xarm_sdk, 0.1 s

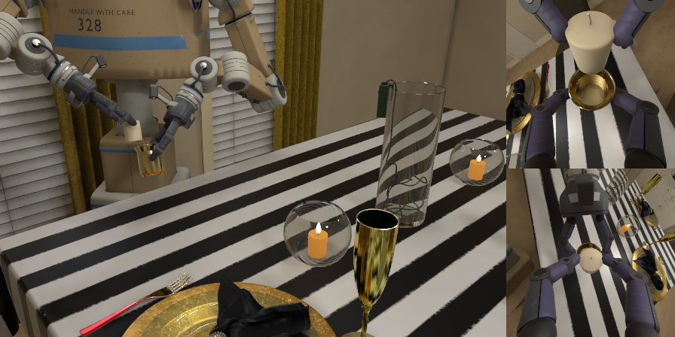R 364 114 215, -5 79 -61, 82 38 42, 31, tips 0 -23 145, 0 24 146. L 378 160 142, 66 -41 -63, -74 -53 -42, 44, tips 0 33 146, 0 -28 146. Camera 1322 476 535, -91 -9 -40, -9 100 0
right.set_servo_cartesian([363.9, 113.6, 215.0, 145.3, -41.7, 139.5])
right.set_gripper_position(208)
right.move_thumb(0.0, -23.3, 145.4)
right.move_index(0.0, 24.2, 146.2)
left.set_servo_cartesian([377.7, 160.4, 142.0, -146.4, -40.7, -77.9])
left.set_gripper_position(298)
left.move_thumb(0.0, 32.8, 145.6)
left.move_index(0.0, -28.0, 146.0)

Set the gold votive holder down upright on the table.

right.set_servo_cartesian([360.6, 120.0, 213.6, 145.3, -41.8, 139.5])
right.set_gripper_position(108)
right.move_thumb(0.0, -7.9, 139.8)
right.move_index(0.0, 0.1, 137.5)
left.set_servo_cartesian([377.6, 160.7, 142.3, -146.4, -40.7, -77.8])
left.set_gripper_position(200)
left.move_thumb(0.0, 16.1, 141.4)
left.move_index(0.0, -4.2, 138.6)
